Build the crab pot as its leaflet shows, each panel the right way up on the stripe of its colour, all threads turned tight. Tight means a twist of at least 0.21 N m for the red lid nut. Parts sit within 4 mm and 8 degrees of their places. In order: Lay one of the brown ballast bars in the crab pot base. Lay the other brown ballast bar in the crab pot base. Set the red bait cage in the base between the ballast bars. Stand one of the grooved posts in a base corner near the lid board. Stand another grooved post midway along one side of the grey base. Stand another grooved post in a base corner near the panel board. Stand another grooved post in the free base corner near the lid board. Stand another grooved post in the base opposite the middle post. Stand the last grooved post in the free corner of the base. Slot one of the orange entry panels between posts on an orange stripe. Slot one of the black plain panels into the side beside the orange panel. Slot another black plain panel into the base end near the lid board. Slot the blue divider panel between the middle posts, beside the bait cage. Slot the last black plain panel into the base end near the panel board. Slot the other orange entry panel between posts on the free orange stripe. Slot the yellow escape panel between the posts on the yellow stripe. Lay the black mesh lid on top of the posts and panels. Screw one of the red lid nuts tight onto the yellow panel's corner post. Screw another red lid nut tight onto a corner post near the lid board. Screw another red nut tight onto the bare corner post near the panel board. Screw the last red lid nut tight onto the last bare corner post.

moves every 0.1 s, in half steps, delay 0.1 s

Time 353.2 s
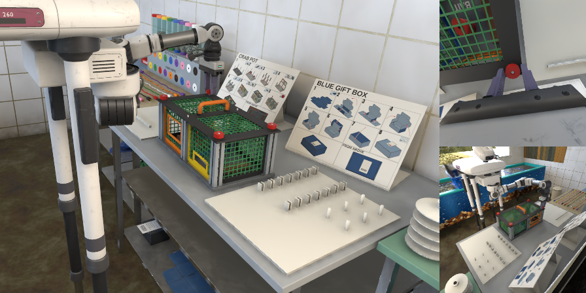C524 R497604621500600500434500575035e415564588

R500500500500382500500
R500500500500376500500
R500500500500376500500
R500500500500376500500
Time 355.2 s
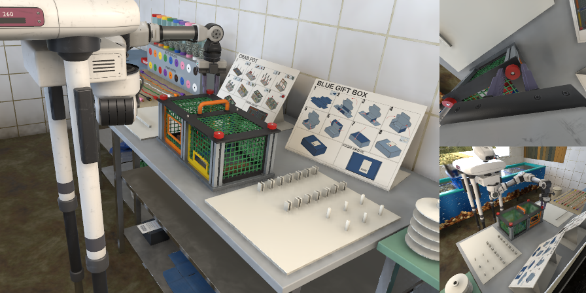C524 R497604621500600500589500546035e415551584

R500502500500378500500e502502502
R500500500500376502500e502504502
R500500500500376500500
R500500500502384500486
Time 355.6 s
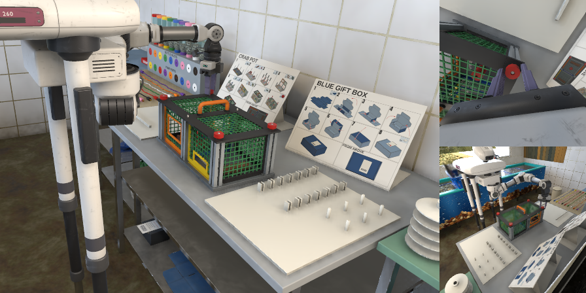C524 R497604621500600500520500598035e415550584

R500500500500426500500
R500500500500472500500
hold
hold
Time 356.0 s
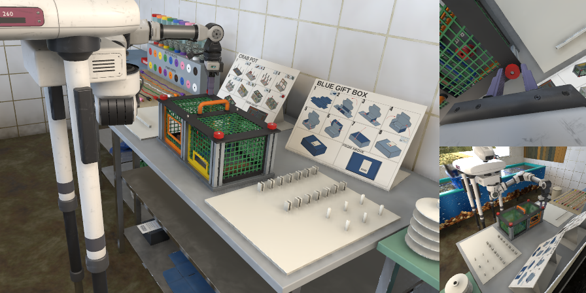C524 R497604621500600500487500599029e415548583

hold
hold
hold
R500498500500546500490
R500498500500592500500
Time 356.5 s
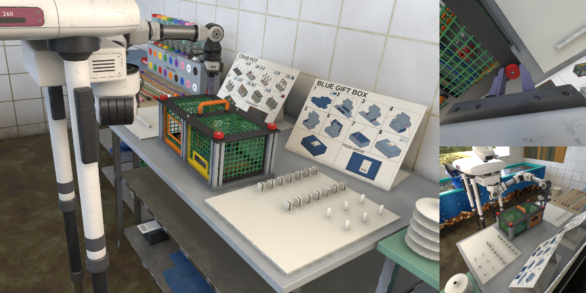C524 R497604621500600500499500600028e415549583

R500498500500614500500e495532511
R500498500500614500500
R500498500500614500500
R500498500500616500500
